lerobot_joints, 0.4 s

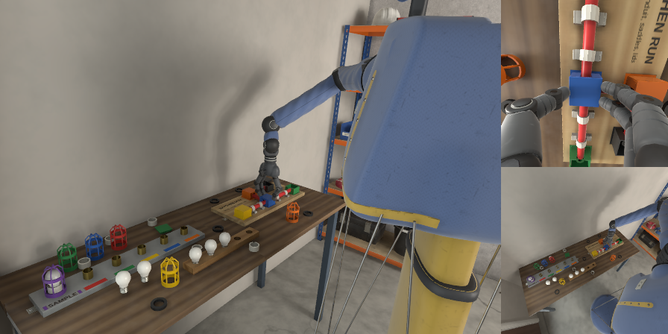R joints 78 81 -113 112 -59 -15 144, 485 -590 70, -1 -1 -100, 89 -45 0, 53, tips 0 -37 177, 15 38 178, -15 38 178. Torso joints 912. Base. Camera 239 964 744, 21 -92 -32, -97 -23 5
{"j1.pos": 78.0, "j2.pos": 81.2, "j3.pos": -112.9, "j4.pos": 112.5, "j5.pos": -58.6, "j6.pos": -15.0, "j7.pos": 144.2, "grip.pos": 35, "thumb_x.pos": 0.0, "thumb_y.pos": -37.1, "thumb_z.pos": 176.5, "index_x.pos": 15.2, "index_y.pos": 38.2, "index_z.pos": 177.8, "middle_x.pos": -15.2, "middle_y.pos": 38.2, "middle_z.pos": 178.0, "t1.pos": 912.0, "forward.pos": 0.0, "left.pos": 0.0, "turn_left.pos": 0.0}

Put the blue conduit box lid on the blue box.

{"j1.pos": 77.8, "j2.pos": 80.7, "j3.pos": -112.9, "j4.pos": 111.7, "j5.pos": -58.9, "j6.pos": -14.0, "j7.pos": 144.0, "grip.pos": 25, "thumb_x.pos": 0.0, "thumb_y.pos": -35.1, "thumb_z.pos": 176.6, "index_x.pos": 15.2, "index_y.pos": 36.1, "index_z.pos": 177.7, "middle_x.pos": -15.2, "middle_y.pos": 36.2, "middle_z.pos": 178.0, "t1.pos": 911.9, "forward.pos": 0.0, "left.pos": 0.0, "turn_left.pos": 0.0}
